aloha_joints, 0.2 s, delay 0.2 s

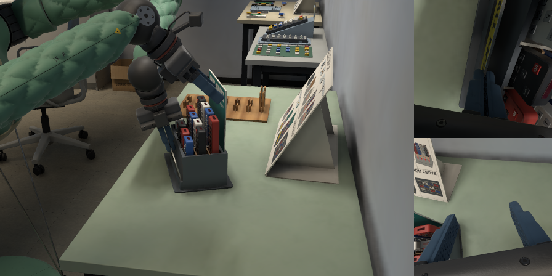R joints 84 63 -66 113 71 -69 -147, 828 -322 306, 67 23 -71, 32 -95 0, 68. L joints 110 13 -115 109 -93 71 23, 690 -107 80, 25 9 -96, 91 31 26, 2. Torso joints 569. Base. Camera 937 -1290 617, -11 91 -39, 99 12 0
[1.918, 0.235, -2.003, 1.899, -1.618, 1.241, 0.397, 0.02, 1.468, 1.097, -1.159, 1.977, 1.234, -1.203, -2.571, 0.62, 0.569, 0.000, 0.000, 0.000]

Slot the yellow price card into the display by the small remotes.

[1.918, 0.238, -2.005, 1.906, -1.627, 1.238, 0.405, 0.00, 1.468, 1.097, -1.159, 1.977, 1.233, -1.203, -2.571, 0.62, 0.569, 0.000, 0.000, 0.000]
